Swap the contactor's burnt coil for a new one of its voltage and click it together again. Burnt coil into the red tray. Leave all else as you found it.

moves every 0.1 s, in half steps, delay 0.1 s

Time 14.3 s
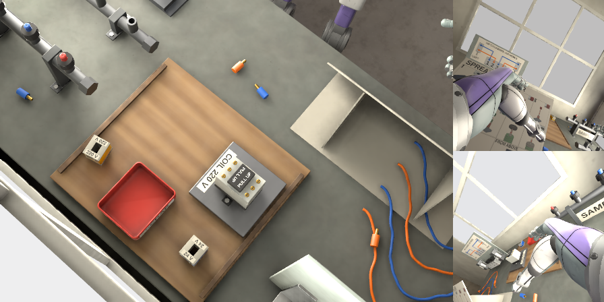C572 R488722416567519428426504433096t515488623i521606624m504606625r487607622e516742523 L618710370405530509520537591096t515512623i521394624m504394625r487393622e663746449

hold
B502502501
B507508505
B514515511
B521523516
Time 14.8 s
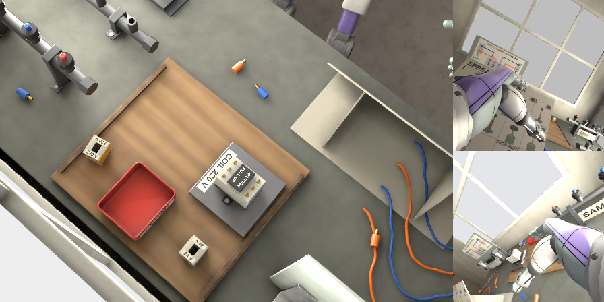C572 R490722414567519428427504432096t515488623i521606624m504606625r487607622e516742522 L620710368405530508519537591096t515512623i521394624m504394625r487393622e663746448

B527529520
B530532523
B532534524
B532535524
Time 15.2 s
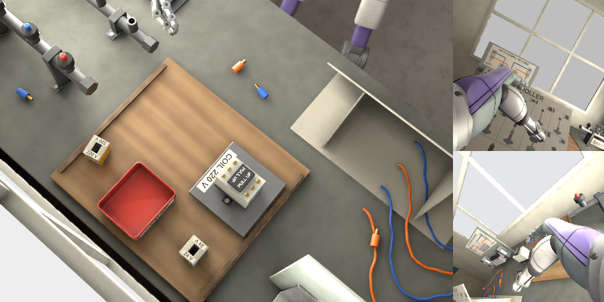C572 R500722391572519433431504428096t515488623i521606624m504606625r487607622e519742503 L633710353405530502514537592096t515512623i521394624m504394625r487393622e671746438

B531534523
B527530521
B522523517
B516516513
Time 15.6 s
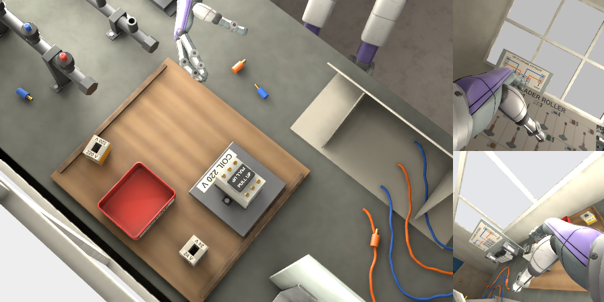C572 R513722367576519438436504424096t515488623i521606624m504606625r487607622e525742480 L648711338405530496508537593096t515512623i521394624m504394625r487393622e680746425

B509509507
hold
hold
hold
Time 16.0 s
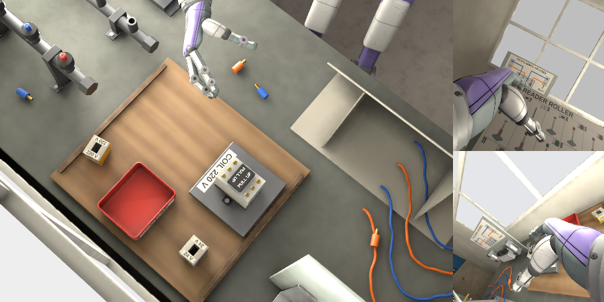C572 R516722362577519439437504422096t515488623i521606624m504606625r487607622e527742472 L652711335405530495506537593096t515512623i521394624m504394625r487393622e684746421

hold
hold
hold
hold
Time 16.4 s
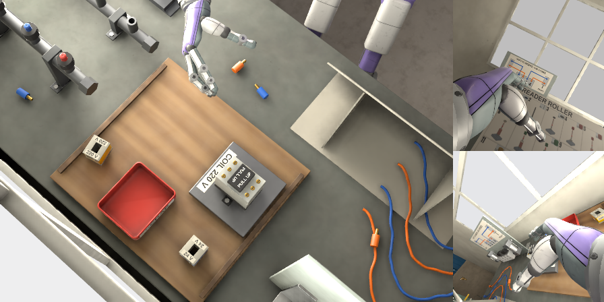C572 R516722362577519439437504422096t515488623i521606624m504606625r487607622e527742472 L651710335405530495506537593096t515512623i521394624m504394625r487393622e684746421

R500506484505500507500t500502501i500498501m500497500r500497500
R500514462511500513500t500508501i500492501m500492500r500492500
R499522437516500522500t500511501i500489501m500488500r500488500
R498528425521500528500t500507500i500494500m500495500r500495500
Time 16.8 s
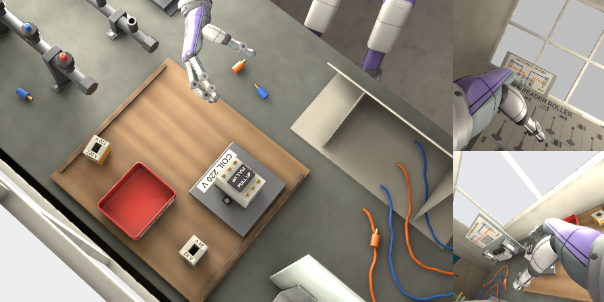C572 R516724357575527440437504422092t515493624i521600626m504601625r488601622e525741470 L651710336405530495506537593096t515512623i521394624m504394625r487393622e684746421

R499530417523502533500t500505500i500496500m500495500r500495500
R499532413523502533500t500506501i500497500m500498500
R501532414525502533500t500515501i500491501m500494500
R501532414525502533500t500503500i500499500m500499500
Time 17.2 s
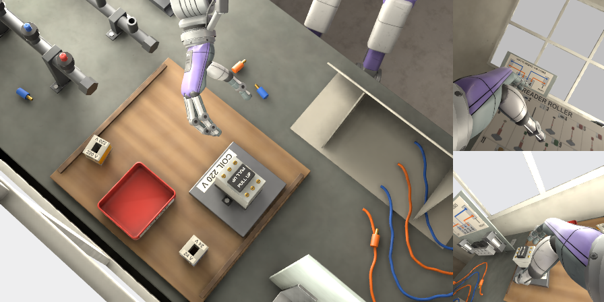C572 R516732340567551446436502423077t515502625i521593626m504594625r488594622e516737455 L651710336405530495506537593096t515512623i521394624m504394625r487393622e684746421

R501530416523500533500t500496499i500502500
R500528424521500528500
R501522440516502522500
R501516458510502517500t500498500
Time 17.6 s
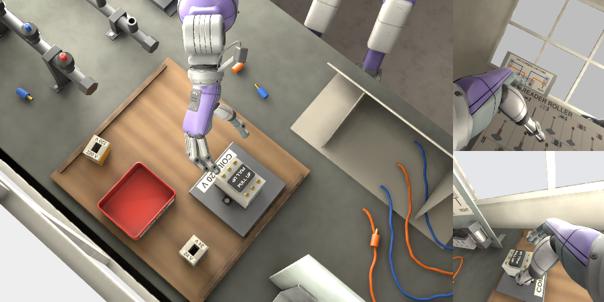C572 R515739324553572456436501423077t515502624i521593626m504593625r488594622e514733436 L651710335405530495506537593096t515512623i521394624m504394625r487393622e684746421

R502510480
R501502494502500504500
hold
R500498500500500500500
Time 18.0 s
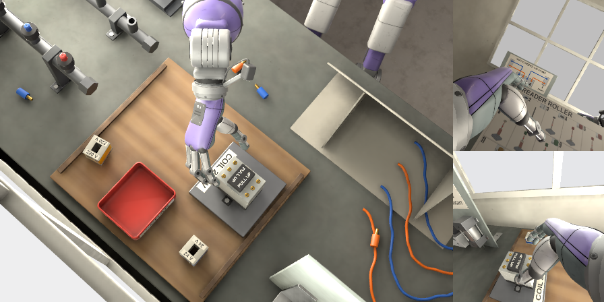C572 R515740320549577458435500424078t515500624i521593626m504594625r488594622e515731429 L651710336405530495506537593096t515512623i521394624m504394625r487393622e684746421

R500504500
R502518500
R506534499
R513542493
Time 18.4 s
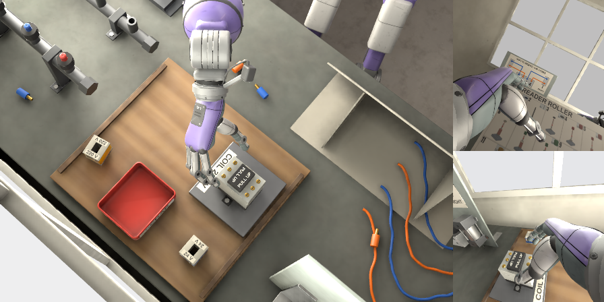C572 R516743320549577458435500424078t515500624i521593626m504594625r488594622e515732430 L651710336405530495506537593096t515512623i521394624m504394625r487393622e684746421

R515540490
R520536486
R520532484t500503500i500499500m500497500r500497500
R518528484t500506500i500497500m500495500r500495500
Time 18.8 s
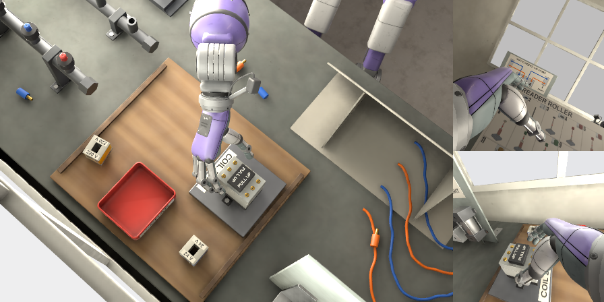C572 R519751318549577458435500424078t515500624i521593626m504593625r488594622e518734429 L651710336405530495506537593096t515512623i521394624m504394625r487393622e684746421

R515524488m500495500r500495500
R511516491t500505500i500496500m500495500r500495500
Rt500505500i500497500m500495500r500495500
Rt500505500i500496500m500495500r500495500
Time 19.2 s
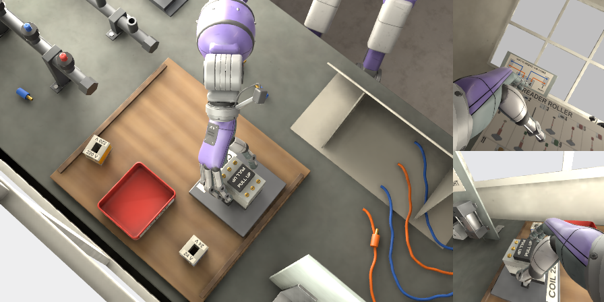C572 R522755315549577458435500424067t515507624i521589626m504587625r488587622e521736428 L651710336405530495506537593096t515512623i521394624m504394625r487393622e684746421

Rt500505500i500496500m500495500r500495500
Rt500505500i500496500m500495500r500495500
Rt500504500i500496500m500495500r500495500
Rt500499500i500496500m500500499r499500500
Ri500496500m500501500r500501500
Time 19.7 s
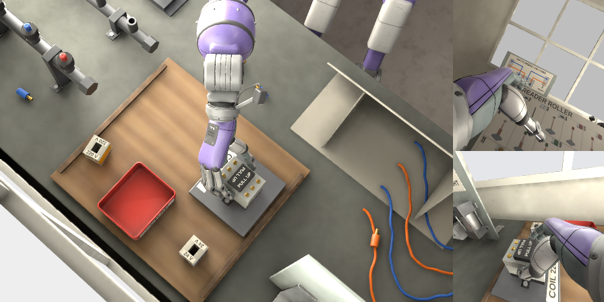C572 R522755315549577458435500424056t515511624i521583626m504582626r488581622e521736428 L651710335405530495506537593096t515512623i521394624m504394625r487393622e684746421

Ri500496500
Rt500510500i500496500m500497500r500499500
Rt502531494i500484497m500491498r500496500
Rt504548484i499473494m500485496r500493499
Rt505552480i499469492m500483496r501492499
Rt506553478i499467491m500481495r501491499
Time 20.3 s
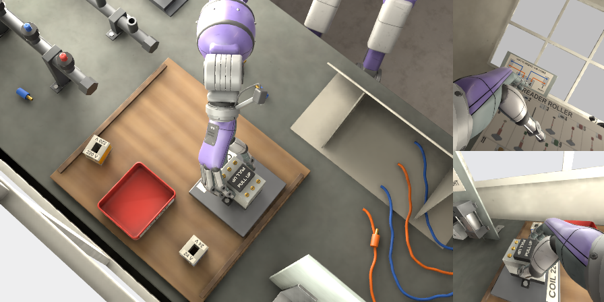C572 R522755315549577458435500424052t515515624i521581625m504581625r487582622e521736428 L651710336405530495506537593096t515512623i521394624m504394625r487393622e684746421

hold
R498500500500500500500
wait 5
R498500500
hold
hold
R498496500
R498494500
R498490500
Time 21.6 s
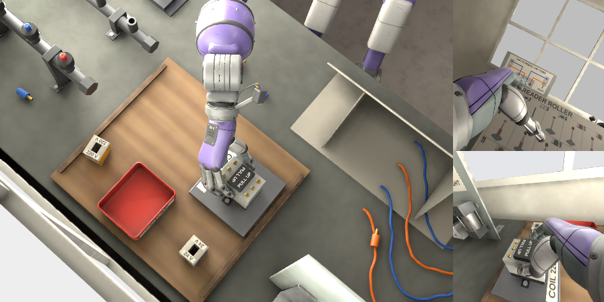C572 R522755315549577459436500423051t515515625i520581625m503581625r488581622e521736428 L651710336405530495506537593096t515512623i521394624m504394625r487393622e684746421

R498484500
R498480500
R498474500
hold
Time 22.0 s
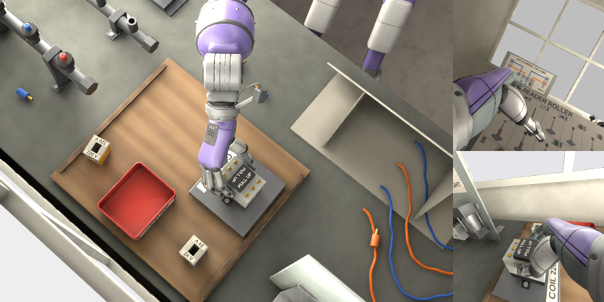C572 R521753315549577458436500423051t517515625i520581625m503581625r487580622e521735427 L651710335405530495506537593096t515512623i521394624m504394625r487393622e684746421

R500496500t503553477m502482496r500492499
hold
hold
hold
Rt502553478
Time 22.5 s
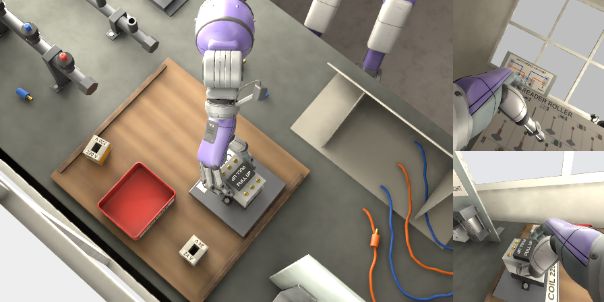C572 R521751315549577458436500424051t517515625i520581625m504581625r487580622e520735427 L651710336405530495506537593096t515512623i521394624m504394625r487393622e684746421

hold
R502500500
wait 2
Rt501553477
hold
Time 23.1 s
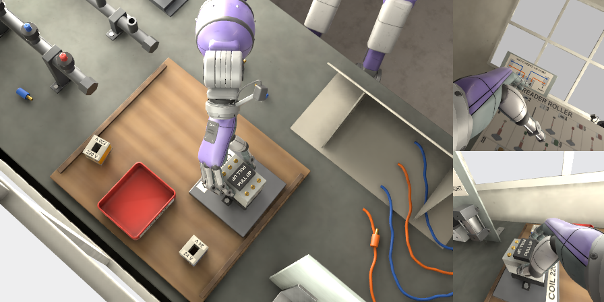C572 R522751315549577458436500424051t516515625i520581625m504581625r487580622e521735427 L651710336405530495506537593096t515512623i521394624m504394625r487393622e684746421

R500494502
R500488502
R500478500
R500470500
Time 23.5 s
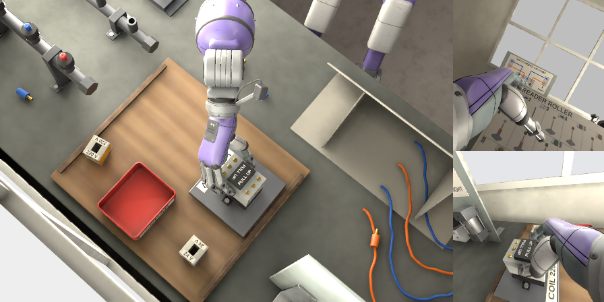C572 R522750316549577458436500424051t514514624i520580625m504581625r487581622e520735427 L651710336405530495506537593096t515512623i521394624m504394625r487393622e684746421

R495464508500498500500
R488456521500494500500
R473462541500488500500
R456480568500480500500
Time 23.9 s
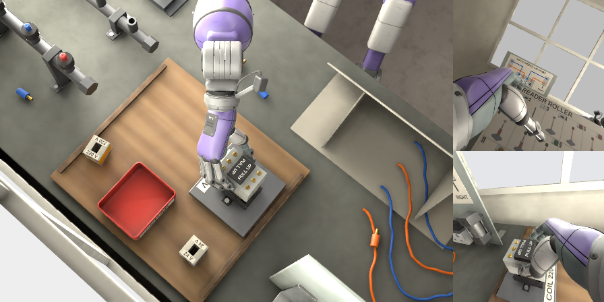C572 R521743317550577459437500422051t514514624i520580625m504581625r487581622e518733427 L651710335405530495506537593096t515512623i521394624m504394625r487393622e684746421

R446494587500474500500
R442500592500472500500
R442500592498472500500
R442500592500474500500
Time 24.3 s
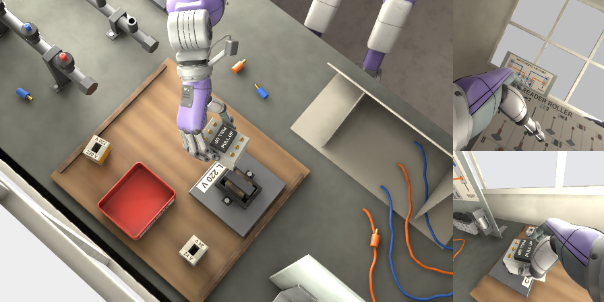C572 R511741334555577468450499413051t514514624i520580625m504581625r487581622e508729441 L651710336405530495506537593096t515512623i521394624m504394625r487393622e684746421

R442500592500474500500
R442500592500474500500t505553477
R449520583500476500500
R456548570500478500500
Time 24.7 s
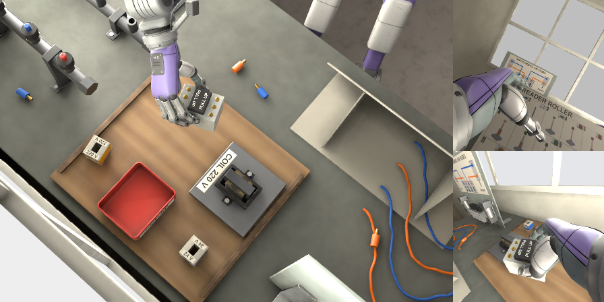C572 R500741353560577478467499406051t514514624i520580625m504581625r487581622e502724455 L651710336405530495506537593096t515512623i521394624m504394625r487393622e684746421

R473572545500486500500
R488580521500494500500
R497574506
R500556500
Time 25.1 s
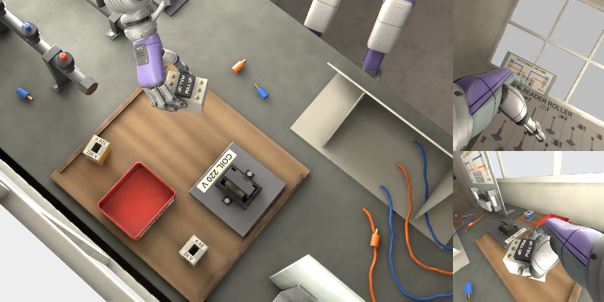C572 R493753363562577484477498403051t514514624i520580625m504581625r487581622e503725459 L651710336405530495506537593096t515512623i521394624m504394625r487393622e684746421

R500536500
R500524500
R500516500
hold
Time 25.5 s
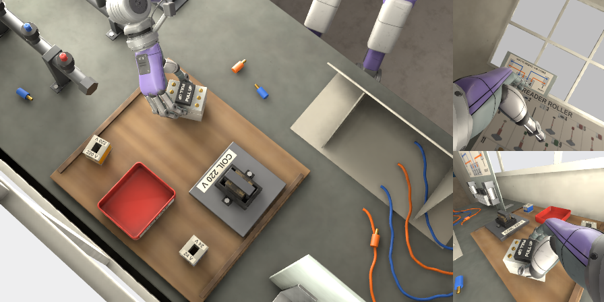C572 R493763363562577484477498403051t514514624i520580625m504581625r487581622e506728458 L651710336405530495506537593096t515512623i521394624m504394625r487393622e684746421

R500502500
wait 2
Rt502529493i500483497m500491498r501496499
R500500500t499500500i500499500m500499500r500499500
Rt500499500i500501500m500501500r500501500
Rt500499500i500502500m500502500r500502500
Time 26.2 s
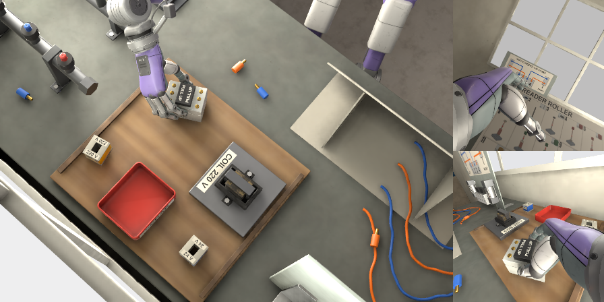C572 R493763363562577484477498403053t515513624i521581625m504581625r487581622e506728458 L651710336405530495506537593096t515512623i521394624m504394625r487393622e684746421

Rt500499500i500502500m500502500r500503500
Ri500502500m500503500r500503500
Rt500492499i500508500m500508500r500508500
R500496500t500489500i500513500m500513500r500512500
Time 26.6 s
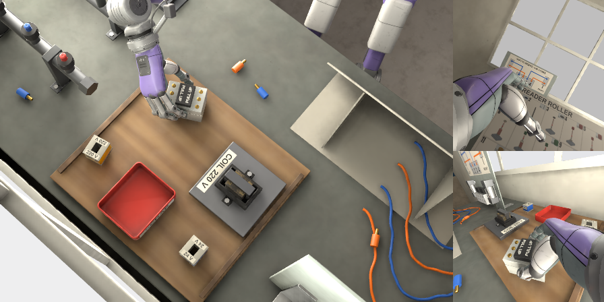C572 R493763363562577484477498403058t515511624i521584625m504584625r487584622e506728458 L651710336405530495506537593096t515512623i521394624m504394625r487393622e684746421

R500476500t500486500i500516500m500516500r500516500
R500452498t500486500i500514499m500515500r501512500
R507430493497494508500t501487499i500509499r501509500
R514424483494490515500r500506500
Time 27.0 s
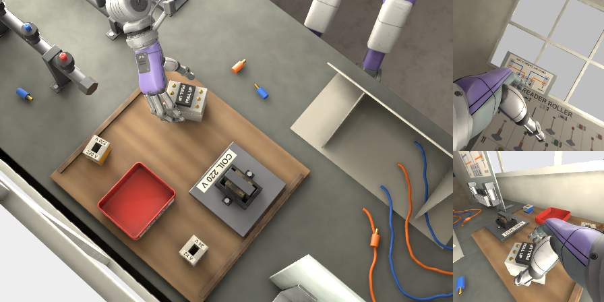C572 R493759363562577484477498403091t514495624i521602625m504601626r487601622e504727459 L651710336405530495506537593096t515512623i521394624m504394625r487393622e684746421

R523446474493484523500
R530478469491480527500t500499500
R532496467491478531500
R534498465489480531500
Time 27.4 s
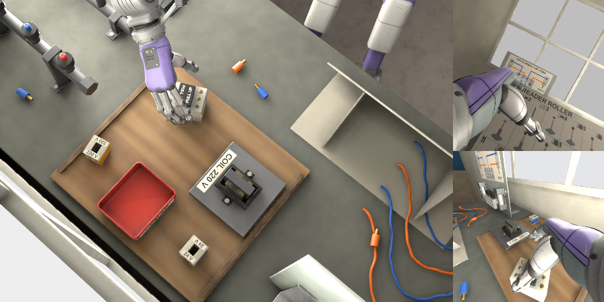C572 R497748359551585486488491401096t515488623i521604625m504606626r487607622e502724456 L651710336405530495506537593096t515512623i521394624m504394625r487393622e684746421

R534496465489480531500
R534498465489478531500
R532498467491478531500
R532498467488478533500
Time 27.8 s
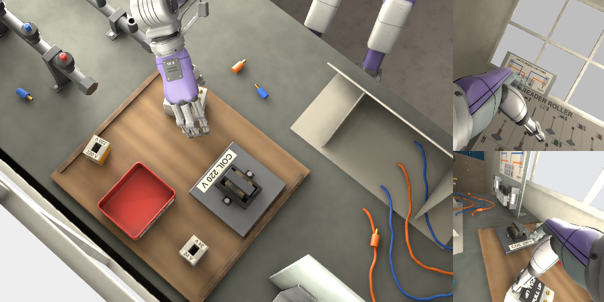C572 R503748352533593486506483402096t515488623i521604625m504606626r487607622e502724451 L651710336405530495506537593096t515512623i521394624m504394625r487393622e684746421

R532498467488480533500
R534500467489480531500
R534500467491480531500
R534500467491478531500
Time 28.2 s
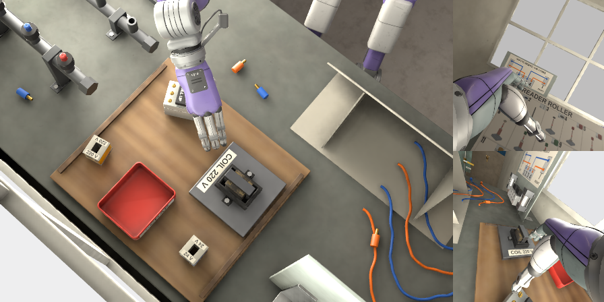C572 R509748345513598482525479406096t515488623i521604625m504606626r487607622e503725446 L651710336405530495506537593096t515512623i521394624m504394625r487393622e684746421

R532500467489478531500
R532500467489478531500
R532500469488480533500
R534500469488480533500
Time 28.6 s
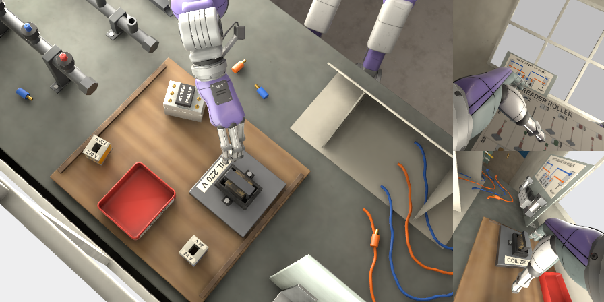C572 R515748338494597475544481413096t515488623i521604625m504606626r487607622e504725440 L651710336405530495506537593096t515512623i521394624m504394625r487393622e684746421

R534500469491480531500
R532502469491478531500
R532502467489478531500
R532502469489478531500
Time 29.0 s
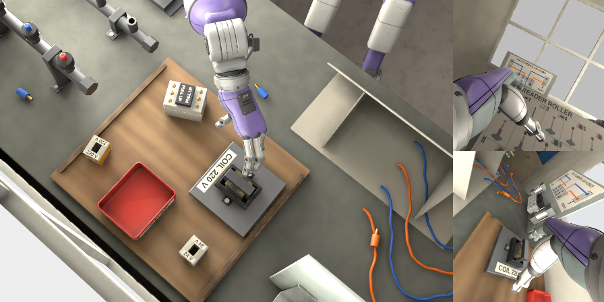C572 R521748331476591466561487422096t515488623i521604625m504606626r487607622e506726435 L651710336405530495506537593096t515512623i521394624m504394625r487393622e684746421

R529500471491480531500
R527502475491482527500
R520502480494486519500
R516502486495490513500
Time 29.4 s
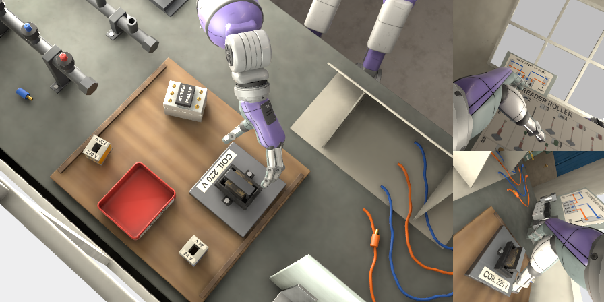C572 R527748324463581455573496432096t515488623i521604625m504606626r487607622e509726429 L651710336405530495506537593096t515512623i521394624m504394625r487393622e684746421

R507500493497496508500
hold
R500500500500500500500
R500500500
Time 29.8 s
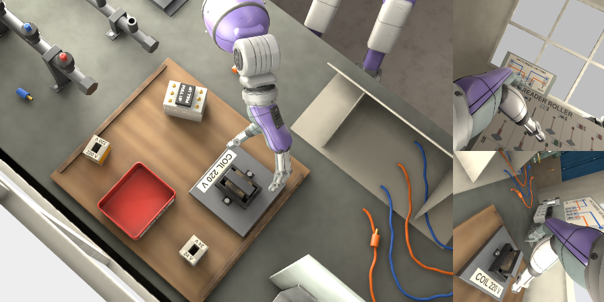C572 R529748322460578452577500436096t515488623i521604625m504606626r487607622e510726428 L651710336405530495506537593096t515512623i521394624m504394625r487393622e684746421

hold
Rm500494500r500498500
Ri498502499m500470495r500479500
Ri496502499m501446475r501451487
Ri495502499m502449459r502439458
Rm502470457r502459449
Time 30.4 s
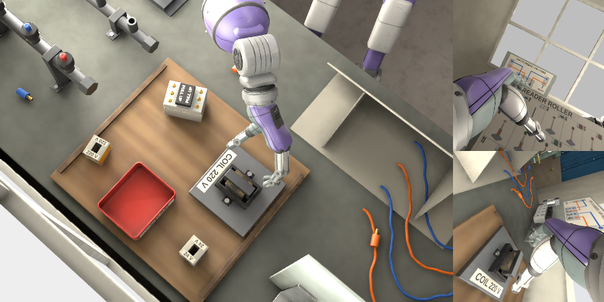C572 R529748322460578452577500436086t515488623i519604625m504573619r487582621e509726428 L651710336405530495506537593096t515512623i521394624m504394625r487393622e684746421

Rr502483463
hold
Rm500500496r501499493
R498502498t500502501i500498501r500501495
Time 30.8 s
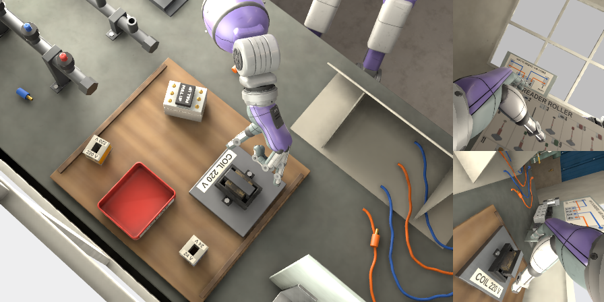C572 R529748322460578452576500436072t515488623i515606624m506543576r490539571e509726428 L651710336405530495506537593096t515512623i521394624m504394625r487393622e684746421

R491516491t500508502i500492502
R484530482t500506501i500494501
R480538478t500511503i500490503m500500499r500500499
R482538476500502500500t500501500i500498500m500499500r500499500
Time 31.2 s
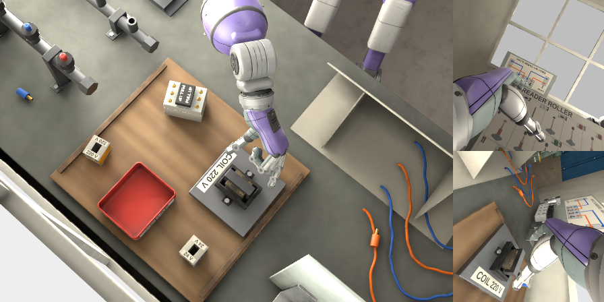C572 R527751320460578452576500436063t515493624i515599625m506544574r490540566e510726427 L651710336405530495506537593096t515512623i521394624m504394625r487393622e684746421

R484534480t500501500i500496500m500499500r500500501
R486528482i500501499r500500501
R491516491t500501499i500504498
Rt500503499i500506498m500501500
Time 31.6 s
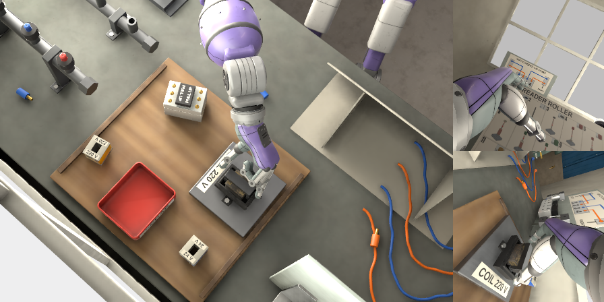C572 R524758316459578452576500435056t515496625i515591628m506543574r490540566e512727425 L651710336405530495506537593096t515512623i521394624m504394625r487393622e684746421

hold
Rt500504500i500506498
Rt500506500i500509498
Rt500506500
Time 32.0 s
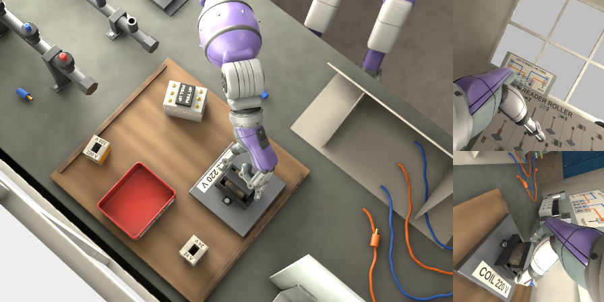C572 R523759316459578452576500435054t516500624i515593627m506544574r490540566e512727425 L651710336405530495506537593096t515512623i521394624m504394625r487393622e684746421

Rt500505500
Rt500505500
Rt500505500
Rt500501500
Rt500509500i500491502m500500499r500500498
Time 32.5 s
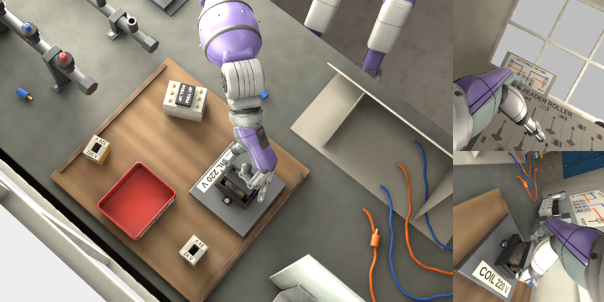C572 R523759316459578452576500435050t516507624i515601625m506544574r490540566e512727425 L651710336405530495506537593096t515512623i521394624m504394625r487393622e684746421

Rt500519499i500480504m500500497r500500497
Rt501529496i501471502r500500497
R502500498i501478501m500500497r500500497
Rt502530495i501480500m500500497r500500497
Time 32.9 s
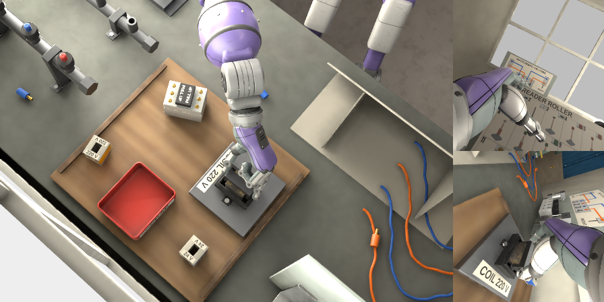C572 R523759316459578452576500435042t515510625i515589628m506544572r490540564e512727425 L651710336405530495506537593096t515512623i521394624m504394625r487393622e684746421

Ri501482500m500500497r500500497
Rm500500497r500500497
Rm500500497r500501497
hold
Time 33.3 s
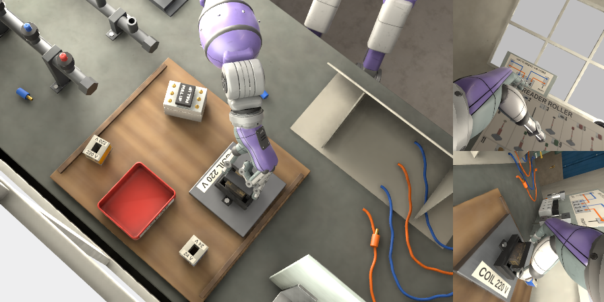C572 R523759315459578452576500435042t515509625i516587628m506544568r490540560e512727425 L651710336405530495506537593096t515512623i521394624m504394625r487393622e684746421

Rt503531495m500500497r500501498
hold
hold
Ri500483500m500501498r500501499
R498502500
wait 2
R498500500t502516499i501491501
Rt500499500i500501500
Rt500501500i499500500
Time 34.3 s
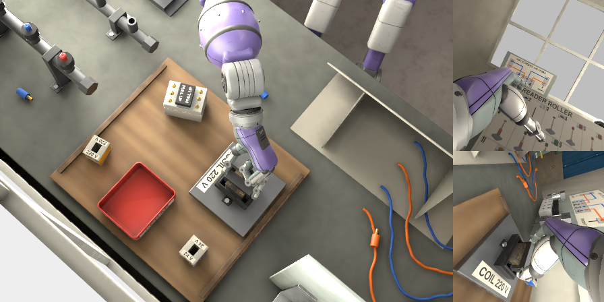C572 R523759316459578452576500435043t515508625i515587628m506545563r490542556e512727425 L651710336405530495506537593096t515512623i521394624m504394625r487393622e684746421

Rt500501500i500499500
Ri500508499m500499511r500498510
R502498500t501511500i501501500m500499510r500498508
R502496500t501520498i500491501m500499504r500500503
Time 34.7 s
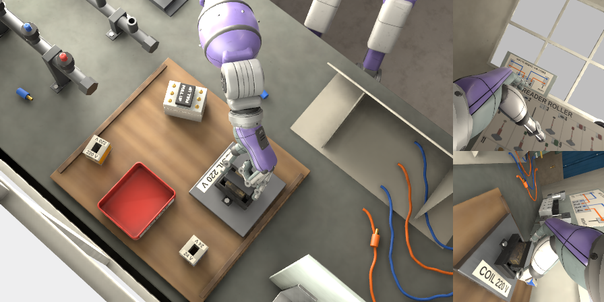C572 R523759316459578452576500435045t515508625i515592627m506544568r490541562e512727425 L651710336405530495506537593096t515512623i521394624m504394625r487393622e684746421

Rt500490499i500501498m500500503r500500503
Rt500486499i500507497
Rt500485499i500506496
Rt500494500i500502499
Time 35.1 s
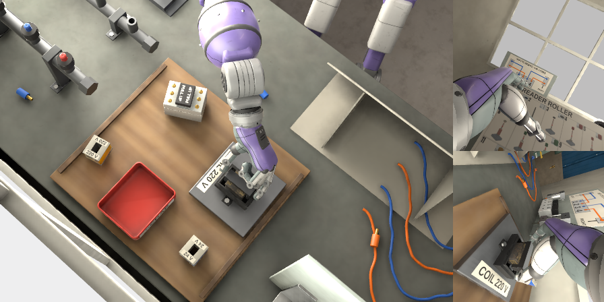C572 R523758316459578452576500435053t515501624i515594626m506543573r490540566e512727425 L651710336405530495506537593096t515512623i521394624m504394625r487393622e684746421

R500500502t500501500
Rt500505501i500494501
Rt500506500i500493500
Rt500505500
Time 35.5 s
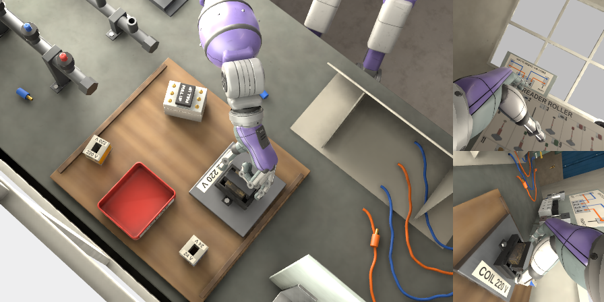C572 R523758316459578452576500435052t515500624i515591625m506544574r490540566e512727425 L651710336405530495506537593096t515512623i521394624m504394625r487393622e684746421

R500502500t500504500i500495500
Rt500505500i500494500
Rt500505500i500494500
R500500500i500500501
Rt500505500i500494500r500500499
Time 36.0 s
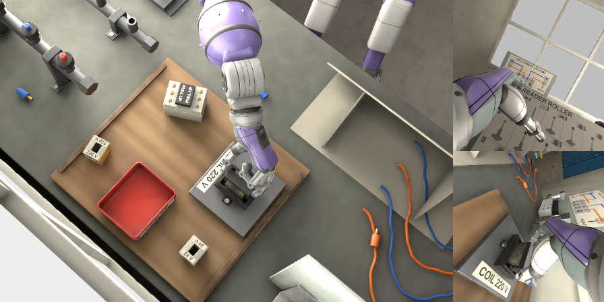C572 R523758316459578452576500435043t515506624i515585626m506544574r490540566e512727425 L651710336405530495506537593096t515512623i521394624m504394625r487393622e684746421

Rt500516499i501482498m500500498r500500497
Rt501526497i502471495m500500497
Rt502529496i503470494m500500497r500500497
Rt502531495i503469494m500500497r500500497
Rm500500497r500500497
Rm500500497r500500497
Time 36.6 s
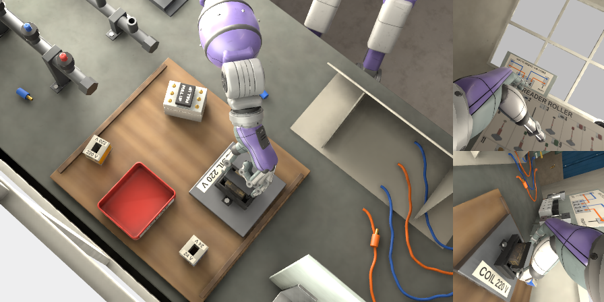C572 R523759316459578452576500435040t515508624i515583625m506544570r490540562e512727425 L651710336405530495506537593096t515512623i521394624m504394625r487393622e684746421

Rm500500497r500500497
hold
Rm500500497r500501497
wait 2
Rm500501498r500501499
